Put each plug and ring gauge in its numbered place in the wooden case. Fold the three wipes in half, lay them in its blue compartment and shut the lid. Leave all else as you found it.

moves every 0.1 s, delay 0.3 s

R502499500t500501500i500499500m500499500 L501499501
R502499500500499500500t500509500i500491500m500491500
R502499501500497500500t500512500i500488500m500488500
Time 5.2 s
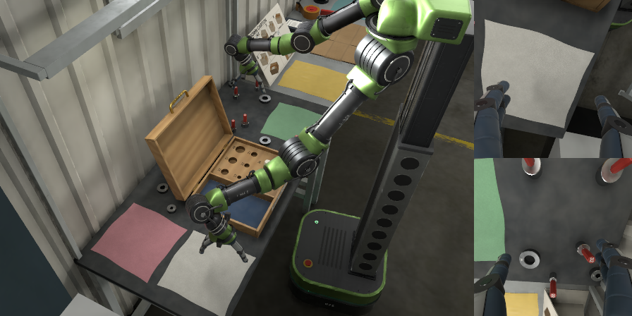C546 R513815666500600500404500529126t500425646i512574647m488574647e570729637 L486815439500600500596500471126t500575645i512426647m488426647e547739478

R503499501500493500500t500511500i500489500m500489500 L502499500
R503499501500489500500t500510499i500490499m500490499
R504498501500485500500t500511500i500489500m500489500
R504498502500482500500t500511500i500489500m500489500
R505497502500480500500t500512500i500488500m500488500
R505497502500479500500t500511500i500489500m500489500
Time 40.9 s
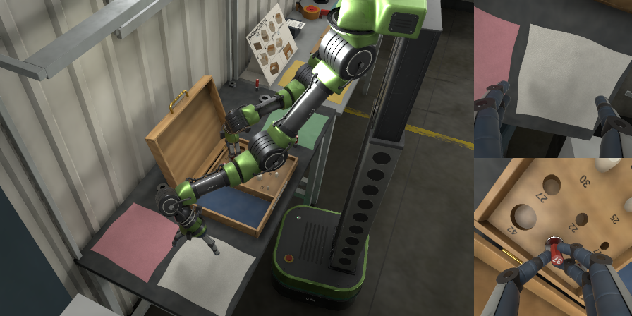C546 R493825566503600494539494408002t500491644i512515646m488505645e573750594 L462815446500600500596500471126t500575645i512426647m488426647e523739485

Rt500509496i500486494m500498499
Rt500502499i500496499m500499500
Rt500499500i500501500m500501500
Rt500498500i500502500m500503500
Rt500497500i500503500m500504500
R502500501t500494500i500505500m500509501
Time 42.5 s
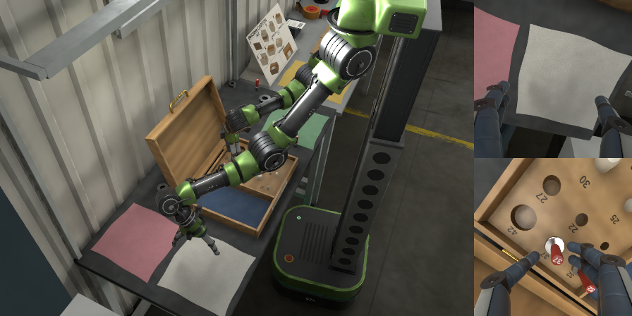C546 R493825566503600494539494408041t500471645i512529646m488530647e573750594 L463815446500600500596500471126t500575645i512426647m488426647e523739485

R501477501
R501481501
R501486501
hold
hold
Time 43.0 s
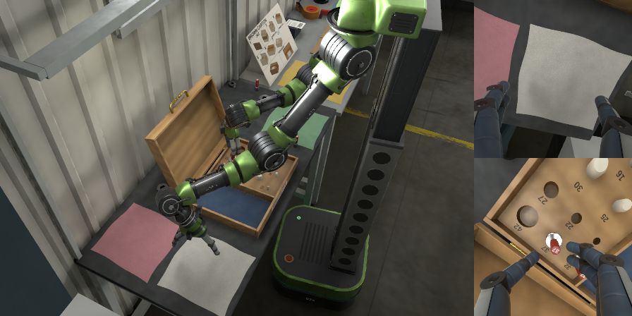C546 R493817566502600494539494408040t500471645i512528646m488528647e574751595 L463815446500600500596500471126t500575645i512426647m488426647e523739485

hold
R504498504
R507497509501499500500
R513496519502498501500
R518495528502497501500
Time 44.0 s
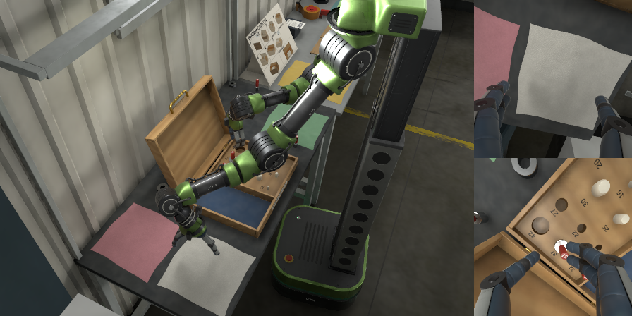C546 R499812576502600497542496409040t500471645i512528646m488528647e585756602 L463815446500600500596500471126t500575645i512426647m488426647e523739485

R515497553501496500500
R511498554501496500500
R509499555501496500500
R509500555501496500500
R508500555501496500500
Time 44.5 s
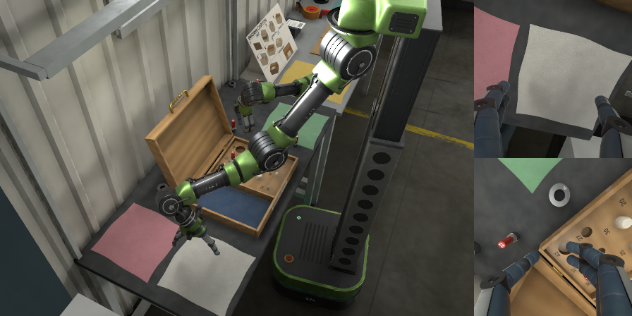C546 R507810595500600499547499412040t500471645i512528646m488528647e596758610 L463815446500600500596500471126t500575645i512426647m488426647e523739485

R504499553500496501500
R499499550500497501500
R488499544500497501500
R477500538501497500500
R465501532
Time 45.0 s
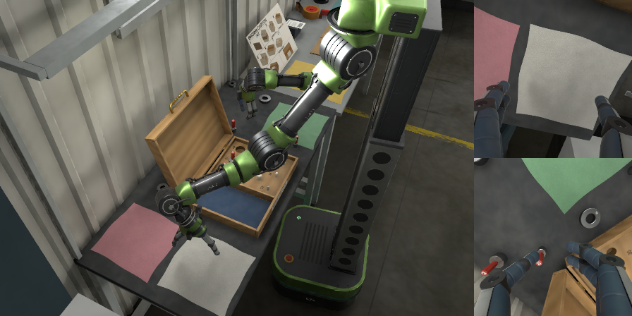C546 R509810620500600499553499415040t500471645i512528646m488528647e605759614 L463815446500600500596500471126t500575645i512426647m488426647e523739485

R457501527
R453501524501499501500
R452500523500499501500
R453501523500498501500
R455502522
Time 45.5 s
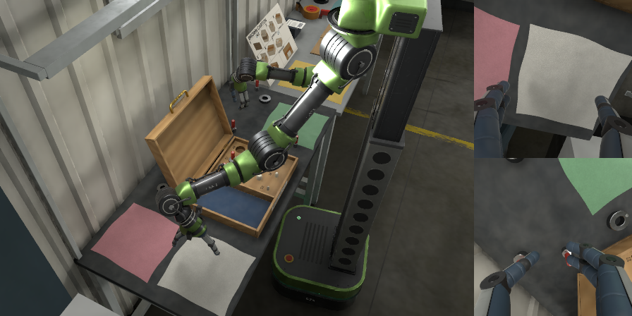C546 R497811634501600500555499417040t500471645i512528646m488528647e591758615 L462815446500600500596500471126t500575645i512426647m488426647e523739485

R461505519
R469509515
R480513510
R490515506
R497513503
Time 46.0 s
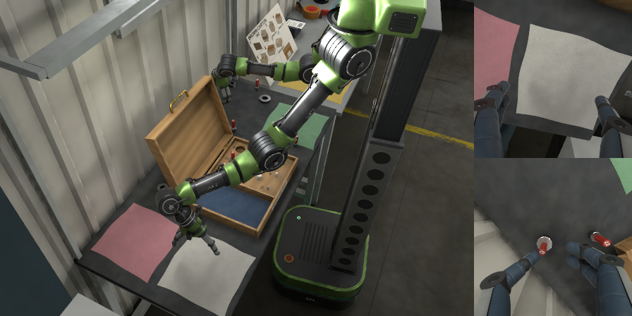C546 R479812643501600500557499418040t500471645i512528646m488528647e575753618 L463815446500600500596500471126t500575645i512426647m488426647e523739485

R500509501
R501505501
hold
hold
hold
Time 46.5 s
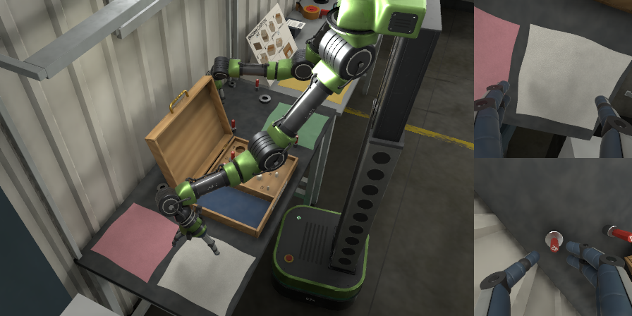C546 R473817645500600500557500418040t500471645i512528646m488528647e569750620 L463815446500600500596500471126t500575645i512426647m488426647e523739485

R502502500
R502505500500499500500
R502510500
R501514500
R501517501
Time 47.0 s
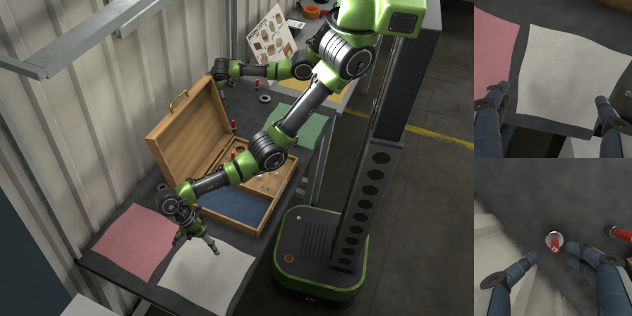C546 R473819645500600500557500418040t500471645i512528646m488528647e569750620 L462815446500600500596500471126t500575645i512426647m488426647e523739485

R501518501
R502515501
R502510500
R501505500
hold
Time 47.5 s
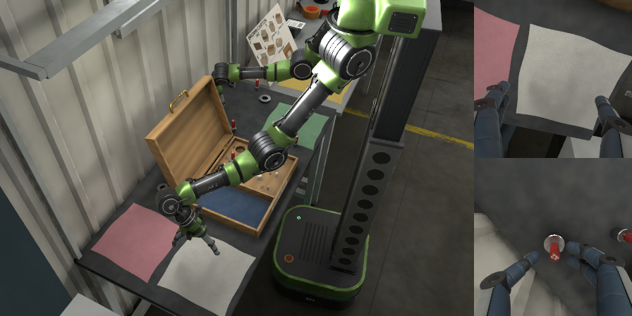C546 R473825645500600500558500418040t500471645i512528646m488528647e567750620 L462815446500600500596500471126t500575645i512426647m488426647e523739485

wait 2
Rt500504500i500496500m500496500
Rt500505500i500495500m500495500
Rt500505500m500495500
Rt500505500i500495500m500495500
Rt500505500i500495500m500495500
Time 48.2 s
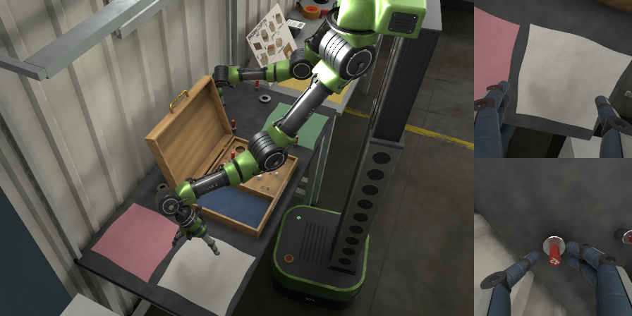C546 R473827645500600500558500418035t500473645i512526646m488526647e567749620 L463815446500600500596500471126t500575645i512426647m488426647e523739485

Rt500505500m500495500
Rt500505500i500495500m500495500
Rt500505500i500495500m500495500
Rt500505500m500495500
Rt500505500i500495500m500495500
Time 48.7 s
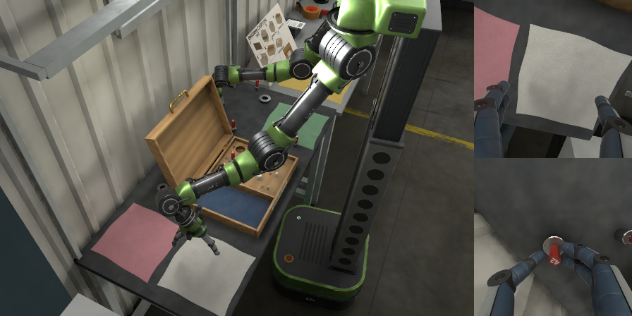C546 R473827645500600500558500418023t500480645i512520646m488520647e567749620 L463815446500600500596500471126t500575645i512426647m488426647e523739485

Rt500505500i500495500m500495500
Rt500505500i500495500m500495500
Rt500500499i500495500m500495500
Rt500503499i500498499m500498499
Rt500509496i500494497m500494497
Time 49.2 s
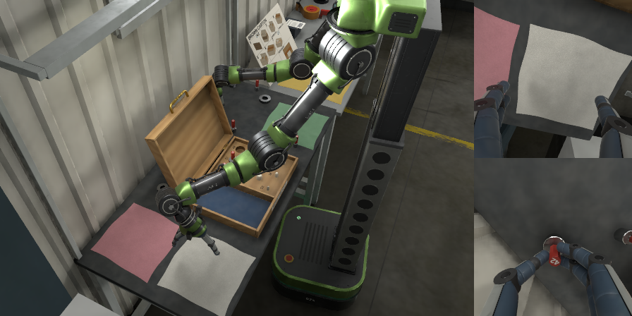C546 R473827645500600500558500418010t500486646i512514647m488513647e567749620 L463815446500600500596500471126t500575645i512426647m488426647e523739485

Rt500515494i500491496m500491496
Rt500516493i500489495m500489495
R502499501
Ri500488495
hold
hold
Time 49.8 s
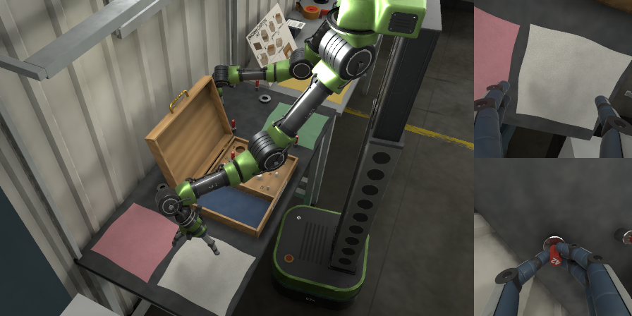C546 R473827645500600500558500418005t500489645i512513646m488510646e567749620 L462815446500600500596500471126t500575645i512426647m488426647e523739485

R501495500
R501490500
R501481500
R501473501
R502464501
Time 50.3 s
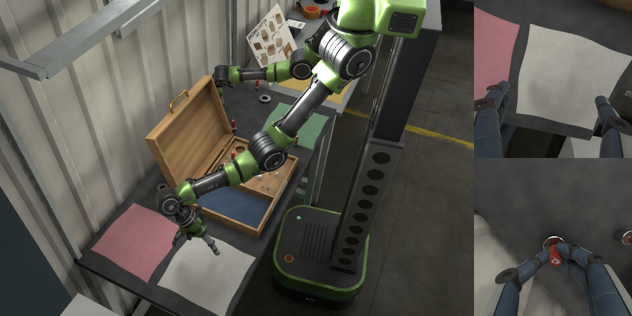C546 R473826645500600500558500418005t500489645i512513646m488510646e567750620 L462815446500600500596500471126t500575645i512426647m488426647e523739485

R502459500
R505459498
R510463496
R520471491
R530479486500501500500
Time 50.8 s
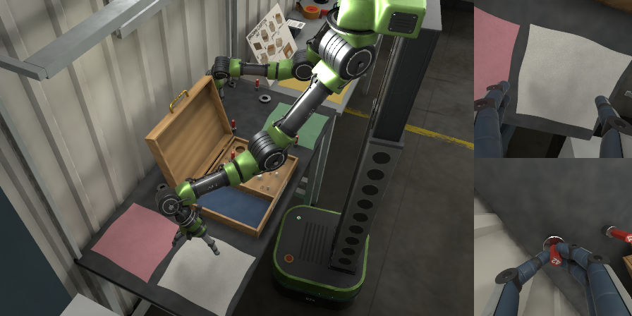C546 R474813645500600500558500418005t500489645i512513646m488510646e570751619 L463815446500600500596500471126t500575645i512426647m488426647e523739485

R540488481
R547494477500502500500
R551498475
R552499475
R552499474500501499500
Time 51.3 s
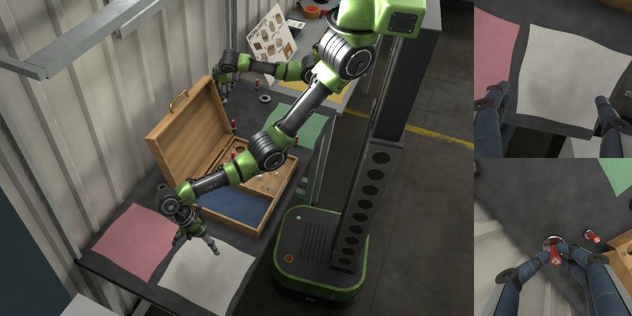C546 R484805640499600500557501418005t500489645i512513646m488510646e579754617 L462815446500600500596500471126t500575645i512426647m488426647e523739485

R551499473500502499500
R544499471
R535499467499502500500
R521499461499502500500
R508499455499503500500
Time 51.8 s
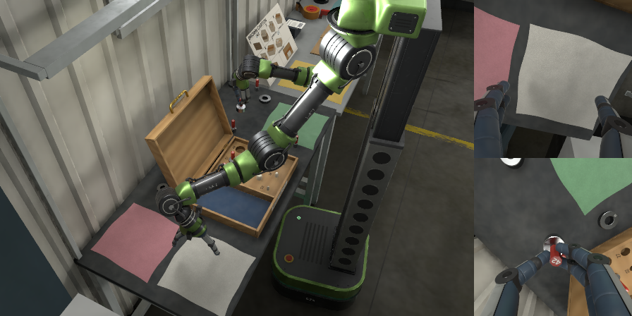C546 R505804628500600501555501417005t500489645i512513646m488510646e599759614 L463815446500600500596500471126t500575645i512426647m488426647e523739485

R497499450500503500500
R490499447500503499500
R487499446500503499500
R485499446499503500500
R486500447499503500500
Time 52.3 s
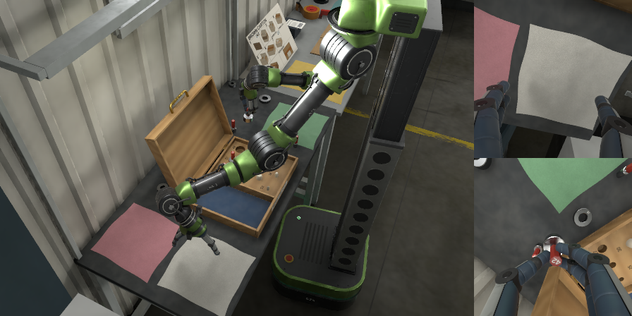C546 R510805610499600501552501415005t500489645i512513646m488510646e605759613 L463815446500600500596500471126t500575645i512426647m488426647e523739485

R487502451499503500500
R490506460499503500500
R493511470
R496517482
R498521491
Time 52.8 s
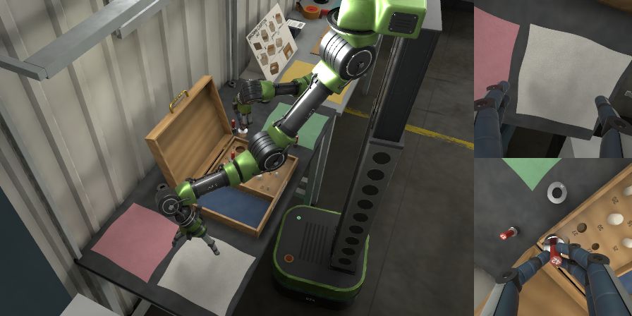C546 R504805588500600501548501412005t500489645i512513646m488510646e593758607 L462815446500600500596500471126t500575645i512426647m488426647e523739485

R500522497t500513494i500487494m500491496
R501521499
R501516500
R501511501
R501505501
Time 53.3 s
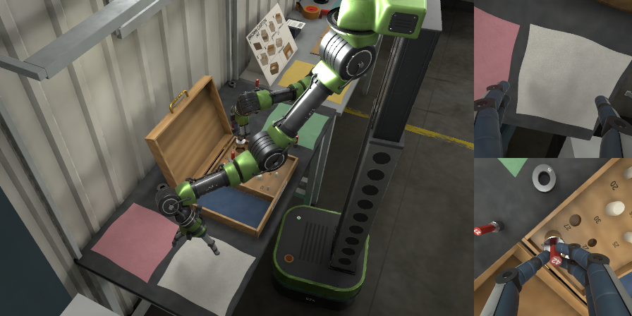C546 R502815581500600500547500412005t500489645i512512646m488510646e588757604 L463815446500600500596500471126t500575645i512426647m488426647e523739485

hold
hold
hold
R501499501
R501500501499500500500
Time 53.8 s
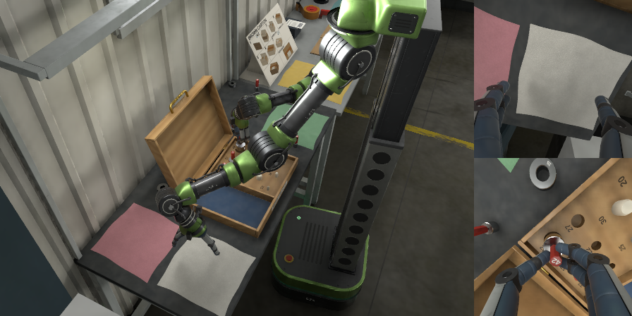C546 R502818581500600500547500412005t500489645i512512646m488510646e588757604 L462815446500600500596500471126t500575645i512426647m488426647e523739485

R501502502498500499500
R500504503
R500504503498500499500
R500503502498500499500
hold
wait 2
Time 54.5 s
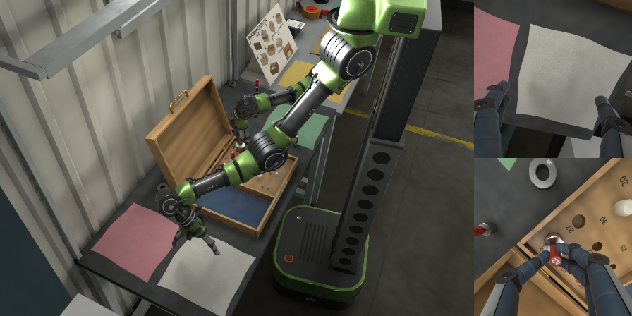C546 R502819582501600498547498412005t500489645i512512646m488510646e588757604 L462815446500600500596500471126t500575645i512426647m488426647e523739485

hold
R502499501
R502501501
R502502501
R502503501
R501504501
R501504501
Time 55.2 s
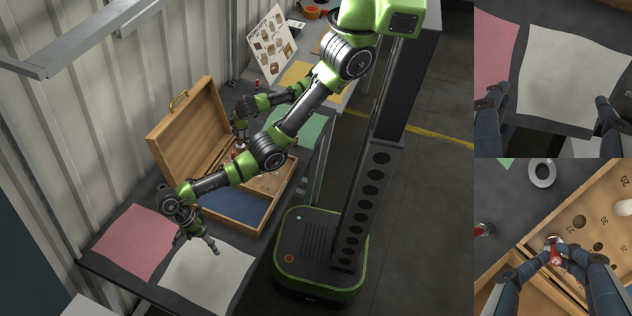C546 R502820582502600497547497412005t500489645i512512646m488510646e588757604 L462815446500600500596500471126t500575645i512426647m488426647e523739485

R501504501
R501504501
R501504501
R501504500
R502504500
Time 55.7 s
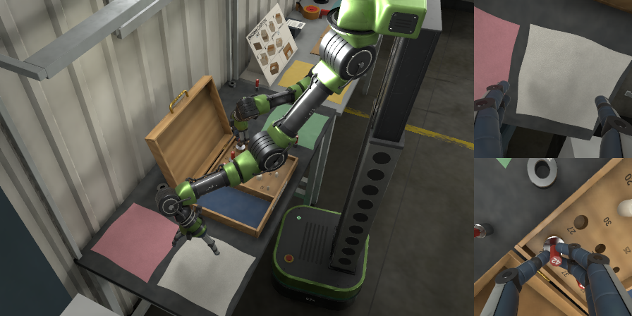C546 R502822582502600497547496412005t500489645i512512646m488510646e588757604 L462815446500600500596500471126t500575645i512426647m488426647e523739485

R502505500
R502505501
R501504501
hold
R502502501
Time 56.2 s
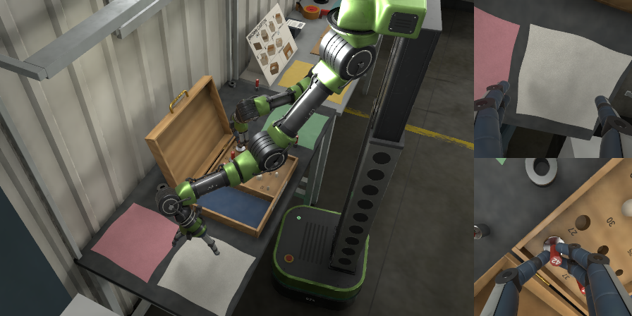C546 R502825582502600497547497412005t500489645i512512646m488510646e587756604 L462815446500600500596500471126t500575645i512426647m488426647e523739485

R501498501
hold
hold
hold
R502499501
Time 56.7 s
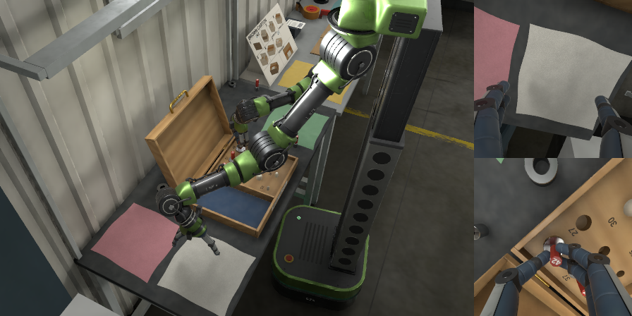C546 R502825582502600497547496412005t500489645i512513646m488510646e587756604 L463815446500600500596500471126t500575645i512426647m488426647e523739485

hold
R502500500t500507497i500492497m500495498
Rt500501500i500499500m500499500
Rt500499500i500501500m500501500
Rt500498500i500503500m500503500
R502500501t500497500i500504500m500504500
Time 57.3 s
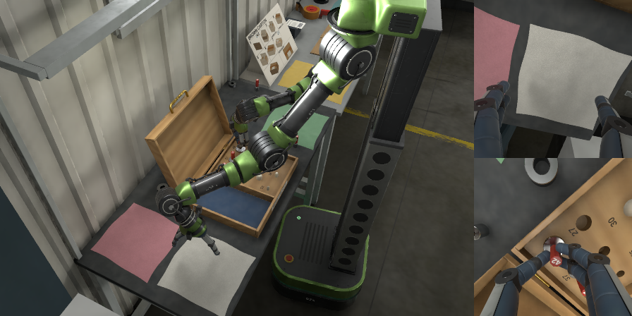C546 R502825582502600497547497412007t500488645i512513646m488511646e587756604 L463815446500600500596500471126t500575645i512426647m488426647e523739485

Rt500492500i500508500m500509500
Rt500484500i500515500m500518500
R501499501t500486500i500511500
Rt500491500m500509500
hold
R501498500
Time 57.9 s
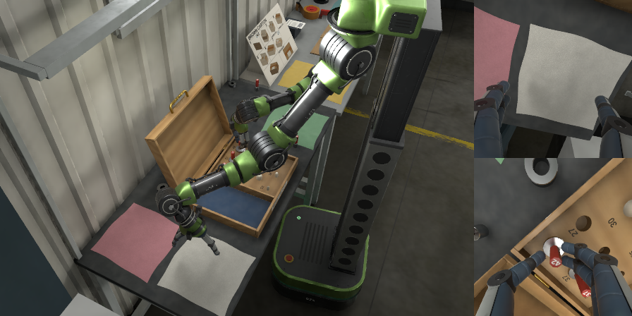C546 R502826582502600497547496412029t500477645i512524646m488522646e587756604 L462815446500600500596500471126t500575645i512426647m488426647e523739485

R501495500
R501490501
R501484501
R502479501
R502476501
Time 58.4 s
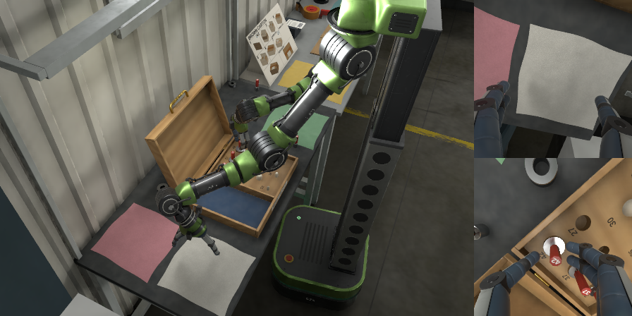C546 R502825582502600497547497412040t500471645i512528646m488528646e587756604 L462815446500600500596500471126t500575645i512426647m488426647e523739485

R502478500
R501483500
R501488500
hold
hold
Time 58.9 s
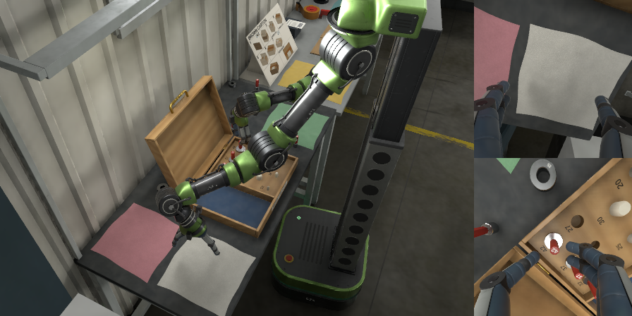C546 R502816582502600497547496412040t500471645i512528646m488528646e588757605 L463815446500600500596500471126t500575645i512426647m488426647e523739485

R501499501
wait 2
R503499505
R504498510
R507497520501500501500
R509496529
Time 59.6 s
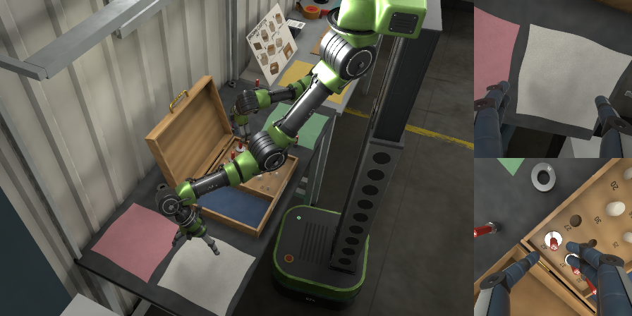C546 R502814582502600497547496412040t500471645i512528646m488528646e588757605 L463815446500600500596500471126t500575645i512426647m488426647e523739485

R513496538
R514495544501500501500
R513495547502500501500
R510495547
R500496543502500501500
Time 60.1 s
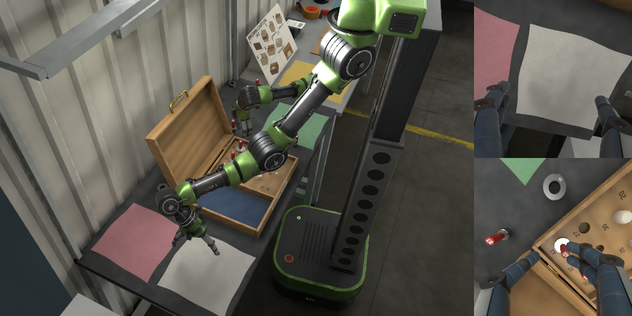C546 R504813591501600498547497412040t500471645i512528646m488528646e593758608 L462815446500600500596500471126t500575645i512426647m488426647e523739485

R490497538
R478499532
R471501527
R471505521
R476509516
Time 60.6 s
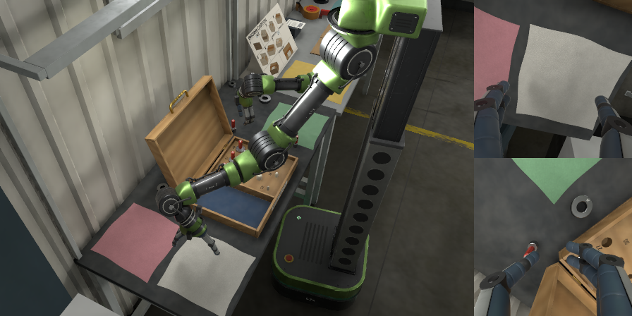C546 R506812609500600499547499412040t500471645i512528646m488528646e599759612 L463815446500600500596500471126t500575645i512426647m488426647e523739485

R485513510
R493514506
R498512502
R500509501
hold
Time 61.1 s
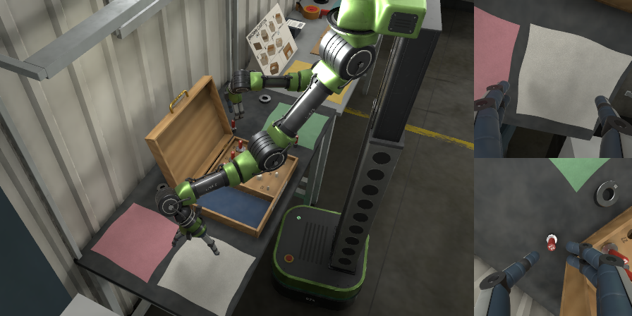C546 R495815618500600500547500412040t500471645i512528646m488528646e589757612 L462815446500600500596500471126t500575645i512426647m488426647e523739485

hold
hold
hold
R502502500
R502505500
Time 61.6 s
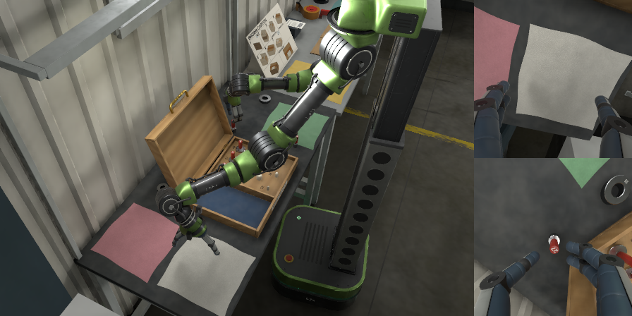C546 R494818618500600500547500412040t500471645i512528646m488528646e589757612 L463815446500600500596500471126t500575645i512426647m488426647e523739485

R501510500
R501514500
R500517500
R501517500
R501515501
R502511501
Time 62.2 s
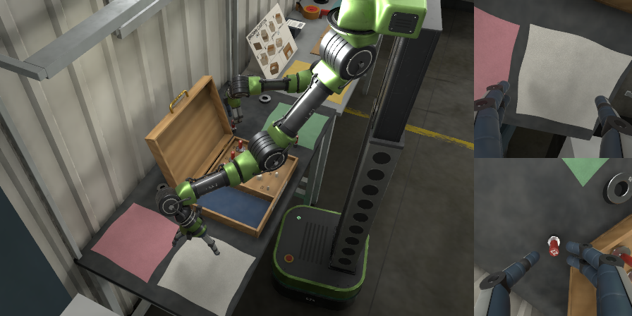C546 R494821618500600500547500412040t500471645i512528646m488528646e588757612 L463815446500600500596500471126t500575645i512426647m488426647e523739485

hold
hold
hold
hold
Rt500504500i500495500m500496500
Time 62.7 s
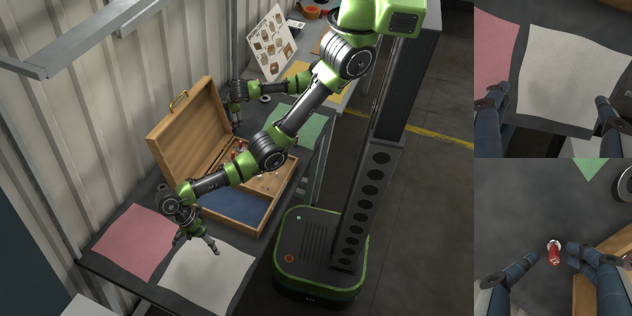C546 R494827618500600500547500412040t500471645i512528646m488528646e588757612 L462815446500600500596500471126t500575645i512426647m488426647e523739485

hold
Rt500504500
Rt500504500i500496500m500496500
Rt500504500i500496500m500496500
Rt500504500i500496500
Rt500504500i500496500m500496500
Rt500504500i500496500m500496500
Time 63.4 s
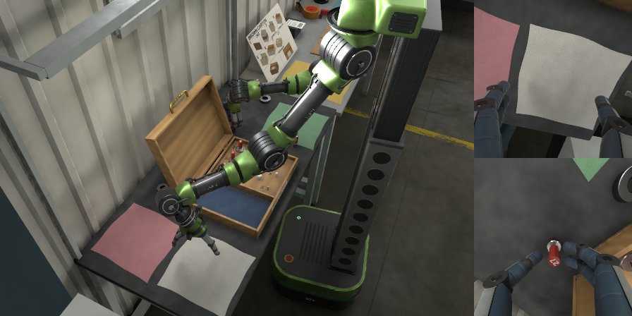C546 R494827618500600500547500412030t500476645i512522646m488524646e588757612 L463815446500600500596500471126t500575645i512426647m488426647e523739485

Rt500504500i500496500
Rt500504500i500496500m500496500
Rt500504500i500496500m500496500
Rt500504500i500496500
Rt500504500i500496500m500496500
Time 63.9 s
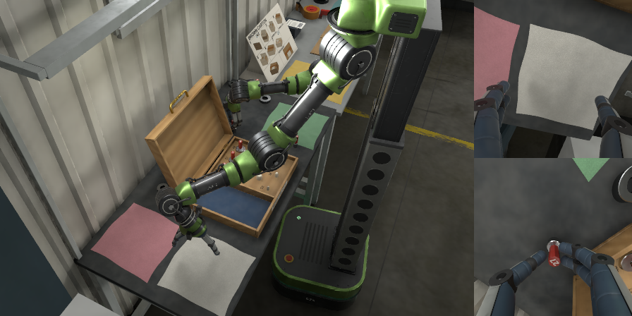C546 R494827618500600500547500412018t500482645i512517646m488518646e588757612 L463815446500600500596500471126t500575645i512426647m488426647e523739485

Rt500504500i500496500m500496500
Rt500499500i500498500
Ri500501500m500496500
Rt500501499i500499499m500501500
Rt500508497i500495498m500498499
Rt500512496i500491497m500494497
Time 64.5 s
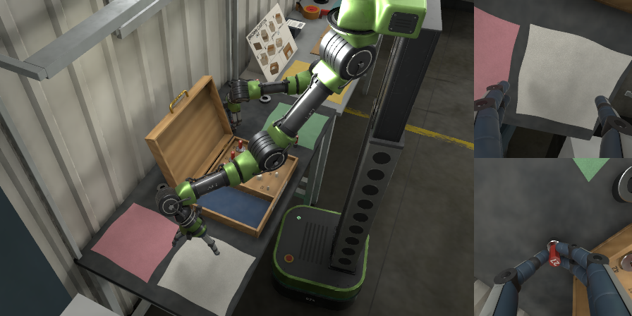C546 R494827618500600500547500412009t500486646i512513647m488513646e588757612 L463815446500600500596500471126t500575645i512426647m488426647e523739485

Rm500492497
Ri500491497
Rt500508497m500492497
hold
hold
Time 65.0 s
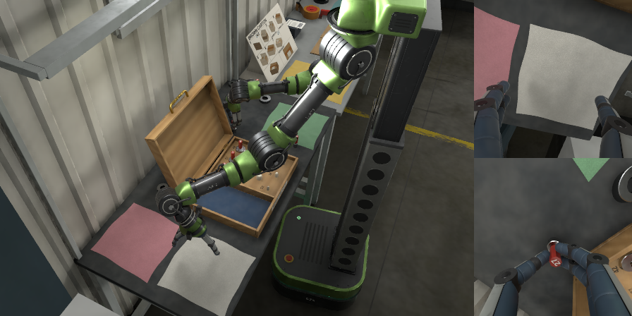C546 R494827618500600500547500412007t500488645i512512646m488512646e588757612 L463815446500600500596500471126t500575645i512426647m488426647e523739485

R501496500
R501491500
R501482500
R501474501
R502466500
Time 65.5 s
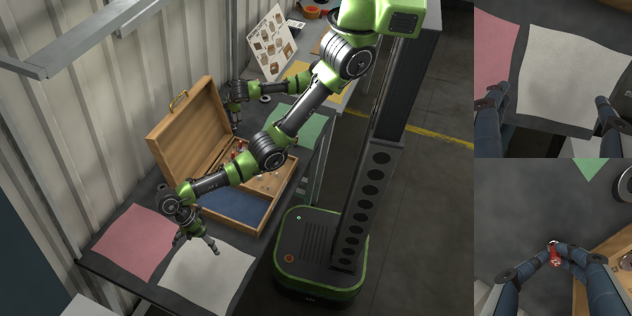C546 R494827618500600500547500412006t500488645i512511646m488512646e588757612 L463815446500600500596500471126t500575645i512426647m488426647e523739485

R504463498500501500500t500510496i500491497m500491497
R510466492t500511495i500490496m500490496
R518472486t500513494i500489495m500489495
R528482478
R535489471m500489496
